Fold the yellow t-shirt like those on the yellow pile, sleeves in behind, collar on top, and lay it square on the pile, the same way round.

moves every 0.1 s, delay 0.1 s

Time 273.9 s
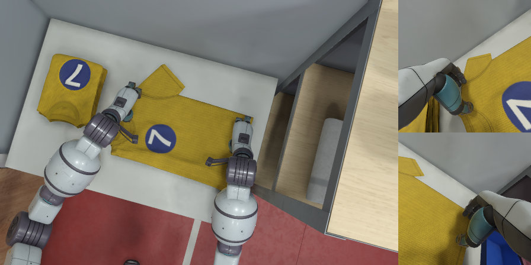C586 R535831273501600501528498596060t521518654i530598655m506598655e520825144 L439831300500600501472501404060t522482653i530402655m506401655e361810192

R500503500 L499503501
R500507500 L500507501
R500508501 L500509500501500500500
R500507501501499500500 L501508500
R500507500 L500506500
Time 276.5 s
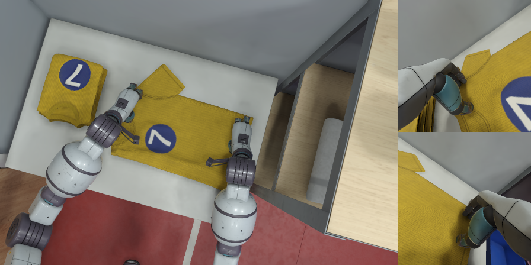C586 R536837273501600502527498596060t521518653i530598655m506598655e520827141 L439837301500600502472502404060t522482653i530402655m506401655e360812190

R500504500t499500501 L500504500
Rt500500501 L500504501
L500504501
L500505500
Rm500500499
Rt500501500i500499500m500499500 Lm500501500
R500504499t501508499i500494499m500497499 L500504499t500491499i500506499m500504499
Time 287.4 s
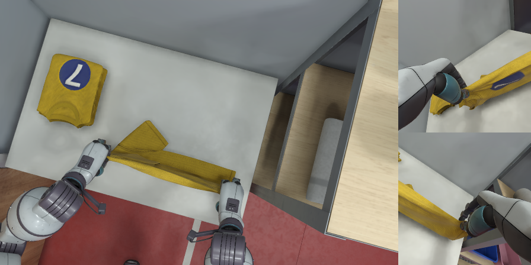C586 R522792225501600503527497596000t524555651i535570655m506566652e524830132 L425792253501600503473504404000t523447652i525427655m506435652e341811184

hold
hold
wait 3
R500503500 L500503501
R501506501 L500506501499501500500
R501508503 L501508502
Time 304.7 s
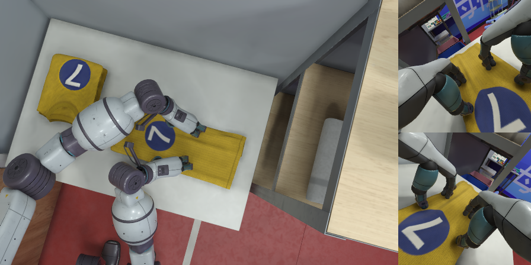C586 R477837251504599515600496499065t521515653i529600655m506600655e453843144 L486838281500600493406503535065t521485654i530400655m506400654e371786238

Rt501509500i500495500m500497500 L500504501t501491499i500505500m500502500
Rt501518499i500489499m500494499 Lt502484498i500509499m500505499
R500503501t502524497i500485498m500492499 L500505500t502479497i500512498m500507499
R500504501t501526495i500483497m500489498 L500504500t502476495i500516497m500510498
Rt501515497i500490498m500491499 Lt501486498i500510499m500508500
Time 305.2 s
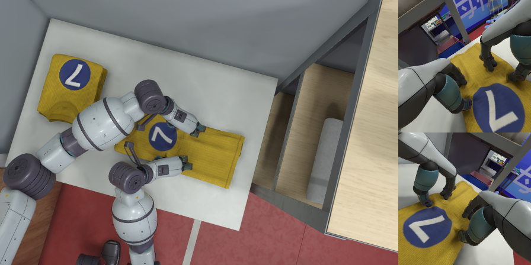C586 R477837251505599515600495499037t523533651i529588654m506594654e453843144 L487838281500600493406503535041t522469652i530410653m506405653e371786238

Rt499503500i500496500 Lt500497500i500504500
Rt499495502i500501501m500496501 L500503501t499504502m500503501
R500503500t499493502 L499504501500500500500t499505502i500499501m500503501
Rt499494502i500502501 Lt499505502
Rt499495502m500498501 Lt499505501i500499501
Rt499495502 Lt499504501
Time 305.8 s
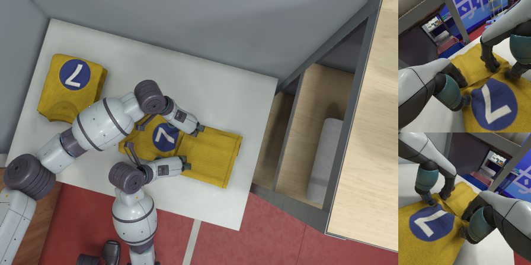C586 R477837251505599515600495499026t522538651i529583654m506586653e453844144 L487838281501600493406504535028t522463652i530416654m506413653e371786238

R500504501t499495502i500502501m500500501 Lt499504501i500498501
Rt499491501i500505501m500503501 Lt499508501i500495501m499497501
Rt499487501i500508501m500507501 L499505501t499512501i500492500m499494501
R499504501t499486501i500508500m500508501 Lt499512501i500492500m500493501
Rt499487501m500508501 Lt500511501i500493500m500493501
R500504501t499489501m500506501 Lt500509501
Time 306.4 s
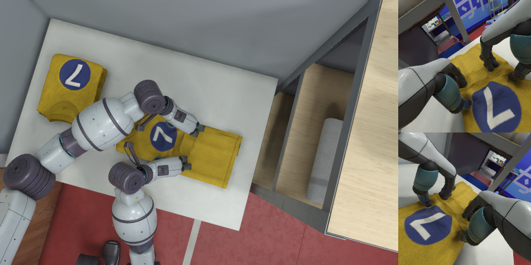C586 R477837251505599515600495499043t522528653i529591655m506591654e453843144 L486838281501600493406503535044t521473653i530408654m506409654e371786238

Rt499490501 Lt500508501i501497500m500496501
R500504501m500503500 L500505500t500507501m500496501
Rt500501500m500501500 Lt500501500i500499500m500498500
Rt500509499i500496499m500497499 Lt501492499i500504500m500502500
R500504501t501517498i500491499m500494499 L499505501t501482497i499511499m500505499
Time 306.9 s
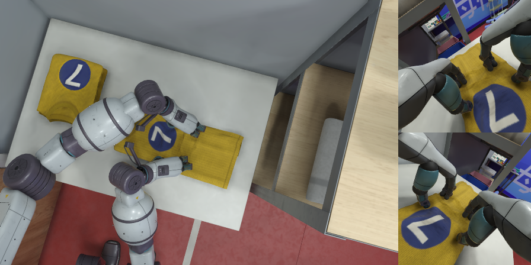C586 R477837251504599515600496499051t522522653i529593654m506595654e453843144 L487838281501600493406503535052t521478653i530405654m506406654e371786238

Rt501524495i500486497m500492498 Lt502472494i500517497m500509498
Rt502529492i500482496m500490498 L500504501t503468491i500520495m500511497
Rt501518495i500488497m500492499 Lt502479494i500514497m500509499
Rt500504500i500496500 L500503500t500494499i500506499
R499502501t499494503i500501501m500498501 Lt499503503i500501501m500502502
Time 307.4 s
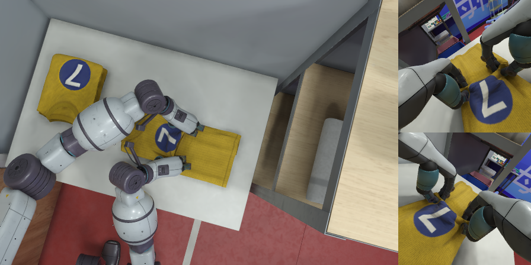C586 R477837251505599515600495499009t523550648i529576651m506583652e453844144 L487839281501600493406503535010t524450647i530422652m506417652e371786238

R500503501t499493503i500502501 L499504500t499506503i500500501
R500503501t499493503i500502502m500499502 Lt499506503i500499501
Rt499494503i500503502 Lt499505502m500501501
R499504501t499494502m500500502 Lt499505502i500498501
Rt499494501i500502500m500501501 Lt499505501i500498501m500500501
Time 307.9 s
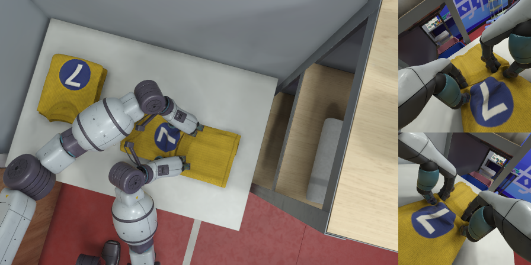C586 R477837251505599515600495499017t522543652i529579654m506582653e453843144 L487838281501600493406504535016t522456651i530421653m506419653e371786238

Rt499491501i500504500m500503501 Lt499508501i500496501m500498501
R500504501t499488502i500506501m500504501 Lt499512501i500494500m500495501
Rt500489502i500506501m500504501 Lt499512501i500493500m500495501
Rt500489501m500505501 Lt500511502i500494501m500494502
Rt499489501 Lt500509502i500496501m500495502
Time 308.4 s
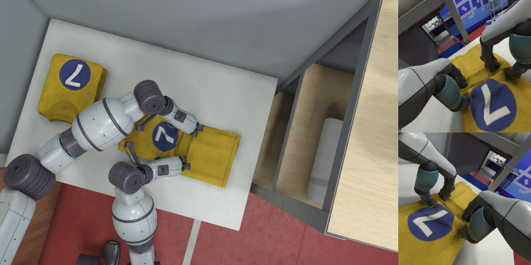C586 R477837251505599515600495499029t522536652i529586655m506584654e453843144 L486838281501600493406503535030t521466652i530415654m506416653e371786238

Rt499490501m499504501 L500505501t500508501i500497501m500495502
R500504501t499491501
Rt499498501i500499500m500502501 Lt500499500i500499500m500498501
Rt500507499i500494499m500498500 L499505501t500491499i500504499m500501500
Rt501517497i500489497m500495499 Lt501482497i500510498m500504499
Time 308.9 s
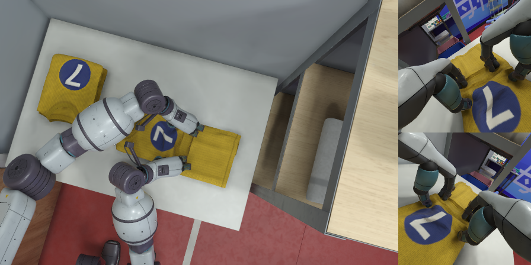C586 R477837251505599515600495499037t522529653i529586655m506587654e453843144 L486838281501600493406503535038t522472653i530412655m506414654e371786238

R500504501t502525494i500484496m500492498 L500505500t502475493i500515496m500507498
Rt502528491i500483495m500491497 L500504500t503471490i499519495m500510497
Rt502519494m500492499 Lt502481493i499513496
Rt501509497i500493498m500495500 L499503501t500490497i500508498m500505499
R500503500t500502500i500496500m500498501 L500504500t500495499i500505499m500503500
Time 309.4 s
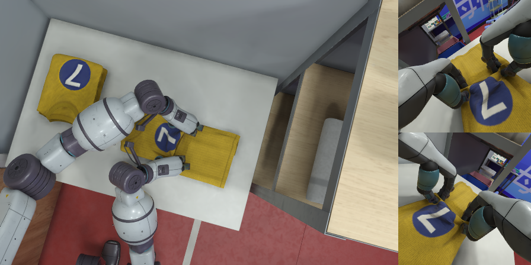C586 R477837251505599515600495499005t523550649i530574652m506578652e453844144 L487838281501600493406503535007t523451649i529425652m506422652e371786238

Rt499499501i500497500 L500504500t500499501i500503500m500501501
Rt499496502i500499501m500500501 Lt499502501i500501500
R499504501t499496502 Lt499503502i500500501m500500502
Rt499495502i500501501 L500505501t499504502i500499501
Rm500500501 Li500499501
Rt499494501i500503500m500501501 L499506500t499506501i500498500m500498501
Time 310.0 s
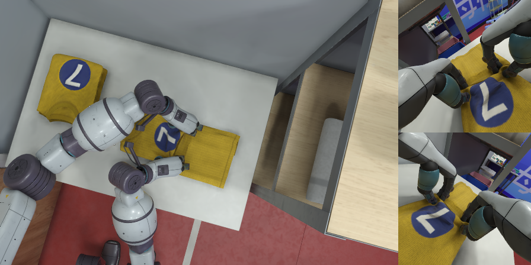C586 R477837251505599515600495499010t522545651i530574654m506578653e453843144 L487838281501600493406504535011t523455651i529424654m506423653e371786238

Rt499492502i500505501m500502502 Lt499508502i500497501
R500504501t499491502i500505501 L499505501t499509502i500497501m500497502
Rt499491502m500503502 Lt499508502i500497501
Rt499492501 Lt499508501m500497501
Rt499496501i500499500m500500501 Lt499501500i501500500m500499500
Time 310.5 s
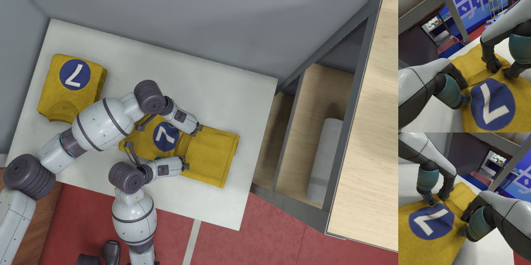C586 R477837251505599515600495499018t522540653i530579655m506578654e453843144 L486838281501600493406503535019t522461653i529421654m506422654e371786238

hold
R500504501t500502500i500497499 L500505501t500495499i500503499m500501500
Rt500507499i500494499m500499500 Lt501489498i499507498m500503500
Rt500510497i500493498m500498499 Lt501483495i499511497m500505499
Rt500508498i500495499
Rt501511497i500494498m500496499 Lt501482493i500512496m500506498
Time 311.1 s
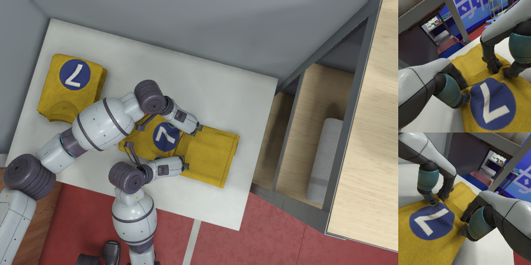C586 R477837251505599515600495499012t522543652i530574654m506577654e453843144 L487838281501600493406503535009t523454651i529426653m506424653e371786238

Rt501513496i500492497m500495499 L499504500i500511496
Rt502521492i499486495m500492498 L499505500t503477490i500516494m500508497
Rt503525489i499483493m500491497 Lt503475489i500517493m500508497
Rt503526489i499483493 Lt503475489
R500504501i500482493m501492497 Lt503474489i499518493m501508497
Rt503527489 Li499518493
Rm501491497 Lm501509498
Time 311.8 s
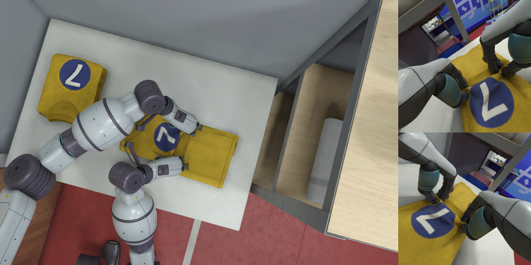C586 R477837251505599515600495499004t522548651i529571653m506573652e453843144 L487838281501600493406503535004t523451651i529427653m506426652e371786238

Rt503527488i500481492 Lt503474489
Rt503528488i500480492 Li500519493
Lm500509497
Rm500491497 Lt503473489i500519493
Rm500490497 Lt503472488i500519492
Li499520492m500510496
Rt503529487 Li499520492
Ri498480491
hold
L500506501
Ri497480492
R500503500 L499504501499500500500
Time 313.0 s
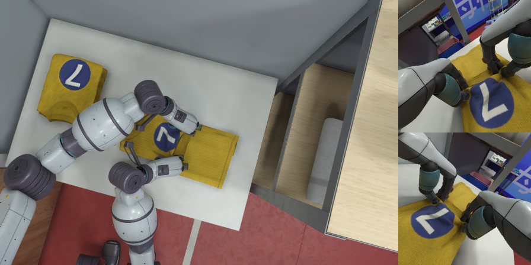C586 R477837251505599515600495499003t523548652i532571654m506572653e453843144 L487838281501600493406504535003t523451651i530428654m506428653e371786238

R500501500499501501500e505500501 L499500501
R500499500i500479491m501490496 L499496501498500499500t503471487
R500496500499500500500 L500494501
R499494500500500499500t504530487e494499503 L500493501499500499500
R500492500500500498500m500490496e490499503 L500491500i499521492m501510496
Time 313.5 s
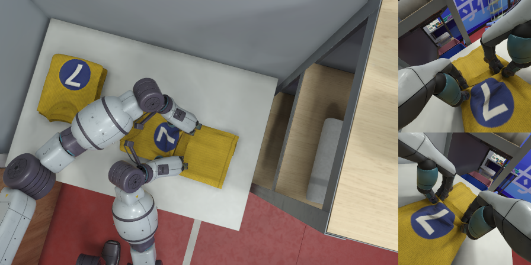C586 R477836251505599514600495499003t521548652i527571654m506572653e454843145 L486836281503600491407506535003t523451651i530428654m506427653e370786238

R500491500500500498500e490498504 L499491500499500498500
R499489500499500498500e491498505 L499490500499500497500
R499488500499500498500e490497507 L499489500i501521491m500511496
R499487501499500497500i502478491e490497507 L500487500499500498500
R499485501499500496500e489497508 L500485500499500497500t504470487
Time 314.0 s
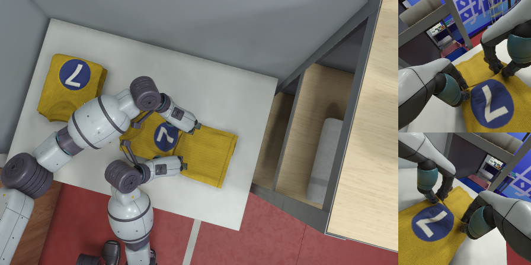C586 R477830251509599513600491499003t521548652i527571654m506572654e449842148 L486831281506599490407509535003t522452652i529428654m506428654e369786239

R499484500499500496500m501489495e489496508 L499484500499500496500i499521491
R499483500499500496500t503531486e490496509 L499483501499500496500
R499482501499500496500e490496510 L500482501498500496500m501511495
R500482500498500496500e490496510 L500483500498500496500t503469486
R500482500498500496500e491495510 L500481500498500496500i499522491
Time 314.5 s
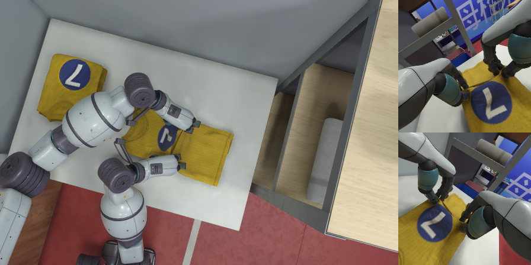C586 R477821251516598511599484499003t523548652i532570654m506572654e444840152 L486822282513598488408517535003t523452652i530428654m505428654e367785239

R499481501499500496500e492495510 L499481500499500496500
R499481500499500496500e493495509 L499481500499500496500
R499482500498500496500e494495509 L499482500498500496500
R499482501499500496500e494495510 L500482500498500496500
R500483501499500496500e494496509 L500484500499500497500
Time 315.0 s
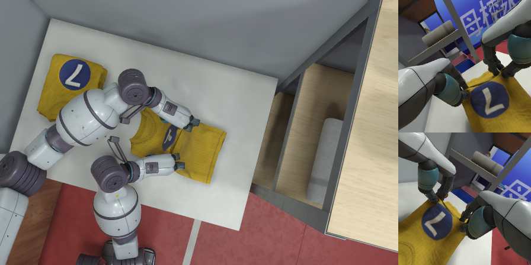C586 R477811251523597509597477500003t523548652i532570654m506572654e439838157 L486811282520597485409524534003t522451652i528428654m505428654e364784240

R500483500499500496500e495496509 L500483500499500497500
R500483500499500497500e496495509 L499482500499500497500
R499483500499500497500e496494510 L499483500499500497500
R499482500499500497500e496494510 L500483500498500496500
R499482500499500496500e497495510 L500483500498500496500
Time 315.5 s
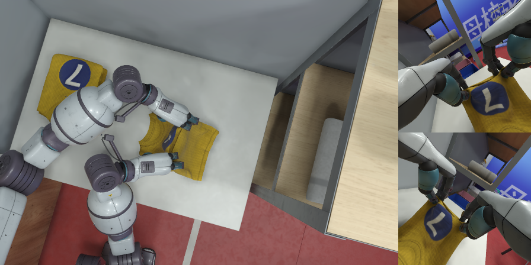C586 R477801251529596507596471500003t523548652i533570654m506572654e437835163 L486802282526595484411530534003t522451652i528428654m505428654e363783241

R500482500499500496500e498495510 L500482500499500497500
R500482500499500497500e498494510 L500482500499500497500
R500482500499500497500e498493510 L500482500499500497500
R499483501499500497500e498494510 L500483500499500497500
R499483501499500497500e498494510 L499483501499500497500
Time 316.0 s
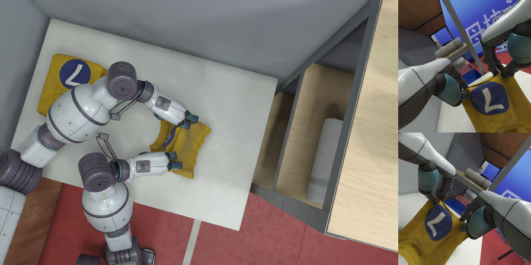C586 R477791251534594505594466500002t523548652i533570654m506572654e435832168 L486792282531593482413536533003t522451652i528428654m505428654e362781242

R499484500499500497500e499494510 L499484501499500497500
R500484500499500497500e499495509 L500484500499500497500
R500485500499500498500 L500485499499500498500
R500486500499500498500 L500485500499500498500
R499487500499500498500 L500486500499500498500
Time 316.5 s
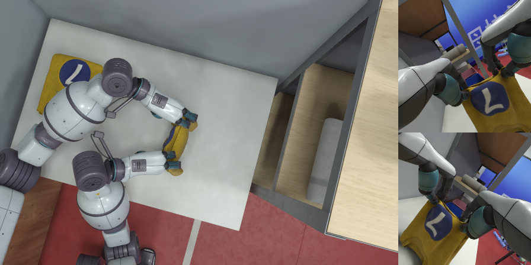C586 R477783251538592504592462501002t523548652i533570654m506572654e434829173 L486783282536591481414540532003t522451652i528428654m505428654e362780243

R500487500499500497500 L500488500499500498500
R500488500 L500489500499500498500
R500490500500500498500 L500490500499500498500
R500490501 L500490500500500498500
R500490501499500499500 L499491500500500498500
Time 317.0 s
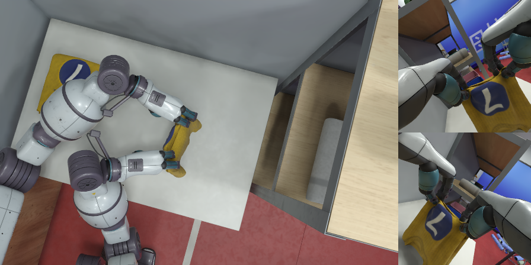C586 R477776251542591503591458501002t523548652i533570654m506572654e435827177 L486777282539590479416544532003t522451652i528427654m505428654e362778243

R500491500499500499500 L499492500
R500494500 L500494500499500499500
R500497500500500499500
hold
hold
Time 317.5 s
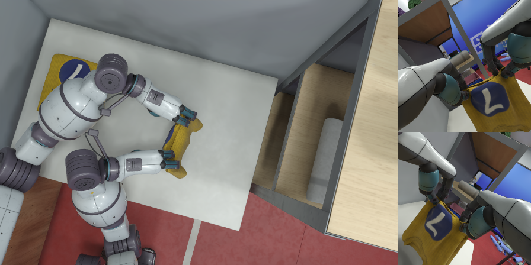C586 R477773251543590502590457502002t523548652i533570654m506572654e435825179 L486774282541589479417546531003t522451652i528427654m505428654e363778243

hold
hold
hold
hold
hold
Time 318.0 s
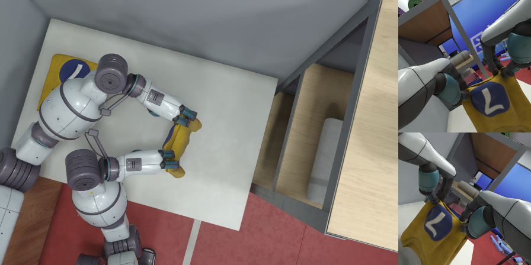C586 R477773251543590502590456502002t523548652i533570654m506572654e435825179 L486774282541589479417546531003t522451652i528427654m505428654e363778243

hold
hold
hold
hold
hold
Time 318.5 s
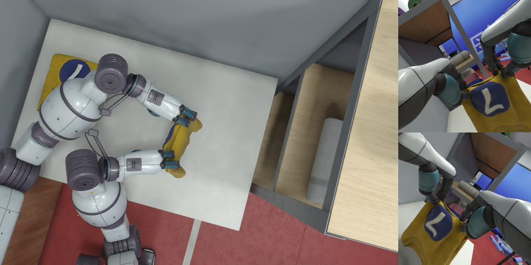C586 R477773251543590502590456502002t523548652i533570654m506572654e435825179 L486774282541589479417546531003t522451652i528427654m505428654e363778243

hold
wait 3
L499499500
R499498499500497500500 L496496500501497500500
R498495498500494500500e506502498 L492493500501494500500
R498495498500492500500e510503498 L489494500501493499500
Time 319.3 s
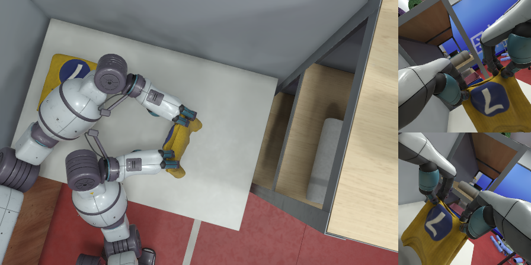C586 R477773251543590503590457503002t523548652i533570654m506572654e435825179 L486773282541589480416545530003t522451652i528427654m505428654e361778243

R498497499500492500500e511504498 L489497501501493499500
R499499500500493500500e511504498 L491499501500493500500
R499498500500493500500e511503498 L491497502500493500500
R499498500501493501500e510502498 L491498502500493500500
R498498500501493501500e510502498 L491499501500493500500
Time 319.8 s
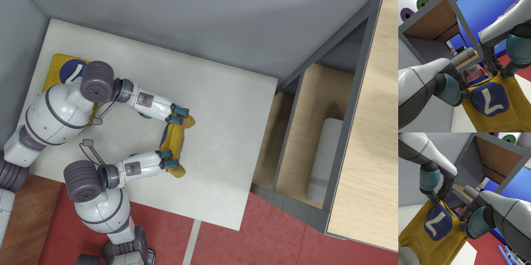C586 R476771251543590509589456516002t523548652i533570654m506572654e441827178 L481771283543589486413545520003t521451652i528427654m505428654e352780243

R498498500500493500500e511502499 L491498501500493500500e483501499
R499498500500493500500e511502499 L491498501500493500500
R499498500500493501500e510502499 L490498501500493500500
R499498500500493501500e510501499 L491499501500493500500
R499498501500493500500 L491498501500493500500
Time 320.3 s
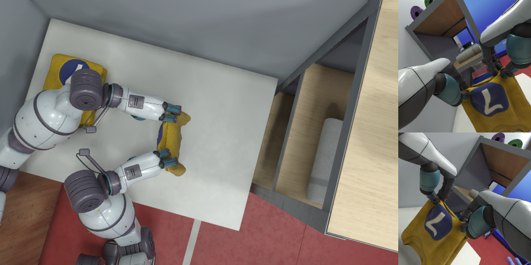C586 R475770251540590515586457527002t524548652i533570654m506572654e447828177 L476770283544589492411545508003t521451652i528428654m505428654e344782242

R499498501500493500500e510502499 L491498501500493500500
R499499501500493501500e513501499 L490499500500493500500
R499498501500493501500 L492499500500493500500
L495499500
R500500500500498500500e504501500
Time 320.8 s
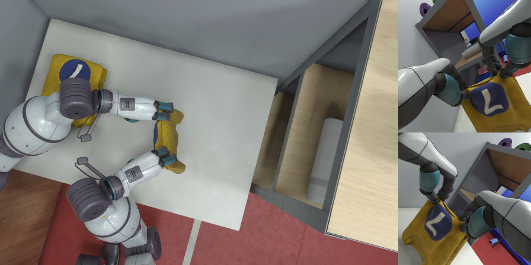C586 R474769252538591519582458538002t524548652i533570654m506572654e452829177 L471769284544590498410544496003t521451652i528428654m505428655e336782240

L499500501
R499500500
hold
hold
hold
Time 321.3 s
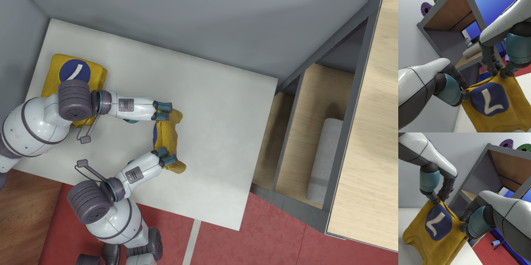C586 R474769252537591520582458539002t524548652i533570654m506572654e453829177 L471769284544590498410544496003t521451652i528428654m505428655e336783240

R499500501
hold
hold
hold
hold
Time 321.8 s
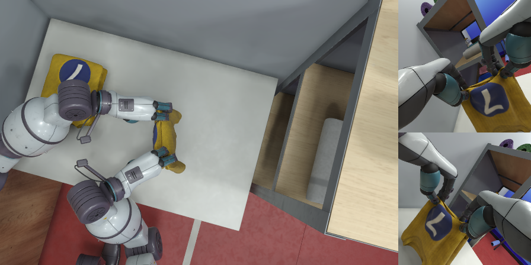C586 R474769252537591520582458539002t524548652i533570654m506572654e452829177 L471769284544590498410544496003t521451652i528428654m505428655e336783240

hold
hold
Le508510496
Le520521491
L501500500e527527487
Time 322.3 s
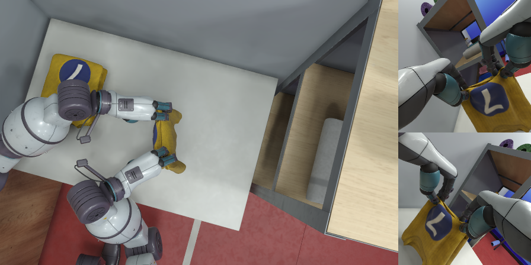C586 R474769252537591520582458539002t524548652i533570654m506572654e452829177 L470769284544590499410544496003t521451652i528428654m505428655e337784240

L502499499e530526486
Le532525486
Le533523485
L501499500e534520485
Le536518484
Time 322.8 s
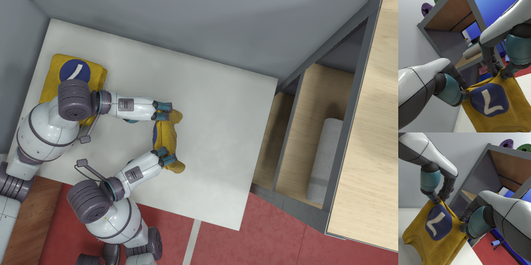C586 R474769252537591520582458539002t524548652i533570654m506572654e452829177 L470769284545589498411545495003t521451652i528428654m505428655e353798232

Le537516484
L501499499e537514484
Le538511483
Le537508484
hold
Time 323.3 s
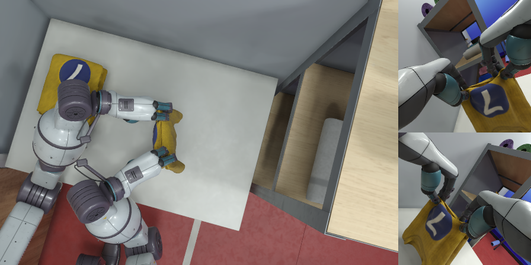C586 R474769252537591520582458539002t524548652i533570654m506572654e452829177 L470769284545589498411545495003t521451652i528428654m505428655e372806223

L501499500
Le503499500
hold
hold
hold
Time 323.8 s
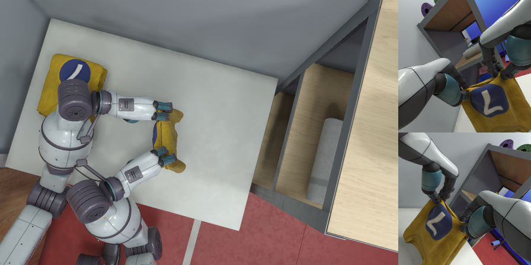C586 R474769252537591520582458539002t524548652i533570654m506572654e452829177 L470769284544590498410544495003t521451652i528428654m505428655e378807221

hold
hold
hold
hold
hold
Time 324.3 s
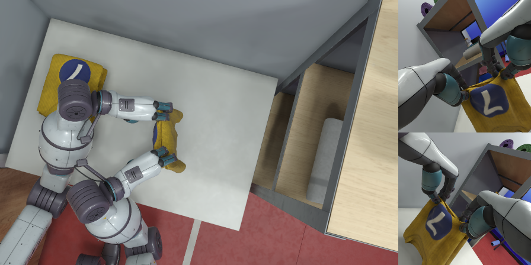C586 R474769252537591520582458539002t524548652i533570654m506572654e452829177 L470769284544590498410544495003t521451652i528428654m505428655e378807221

hold
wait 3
R498499502500496500500e507500500 L492498501499495500500e486503501
R496498504500491500500e514500500 L484497502499490500500e471505503
R494497504500489500500e516500500 L480497502500489500500e463505504
R493496504500489501500e516499501 L480498501500489500500e463503504
